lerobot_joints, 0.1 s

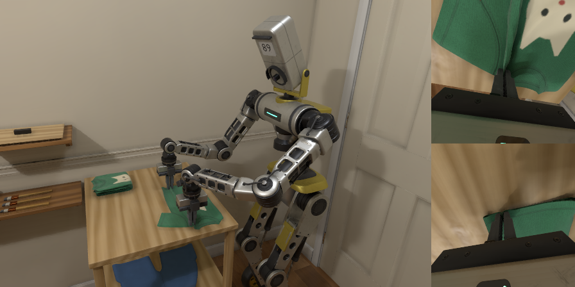R joints 27 10 -7 82 12 -108 94, 480 -248 795, 0 0 -100, -100 -2 0, 5. L joints 56 15 -73 76 56 -88 -33, 469 50 795, 0 0 -100, -100 -1 0, 3. Torso joints 430. Base. Camera 762 943 1488, -37 -86 -36, -92 39 2
{"right_j1.pos": 27.1, "right_j2.pos": 9.9, "right_j3.pos": -6.8, "right_j4.pos": 82.4, "right_j5.pos": 12.4, "right_j6.pos": -108.2, "right_j7.pos": 94.5, "right_grip.pos": 5, "left_j1.pos": 55.6, "left_j2.pos": 14.8, "left_j3.pos": -72.7, "left_j4.pos": 75.5, "left_j5.pos": 56.2, "left_j6.pos": -88.1, "left_j7.pos": -33.1, "left_grip.pos": 3, "t1.pos": 430.4, "forward.pos": 0.0, "left.pos": 0.0, "turn_left.pos": 0.0}

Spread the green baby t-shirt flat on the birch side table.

{"right_j1.pos": 25.9, "right_j2.pos": 10.2, "right_j3.pos": -6.1, "right_j4.pos": 86.3, "right_j5.pos": 12.8, "right_j6.pos": -109.9, "right_j7.pos": 94.7, "right_grip.pos": 0, "left_j1.pos": 56.1, "left_j2.pos": 15.5, "left_j3.pos": -72.2, "left_j4.pos": 78.3, "left_j5.pos": 56.8, "left_j6.pos": -90.5, "left_j7.pos": -31.1, "left_grip.pos": 1, "t1.pos": 430.3, "forward.pos": 0.0, "left.pos": 0.0, "turn_left.pos": 0.0}
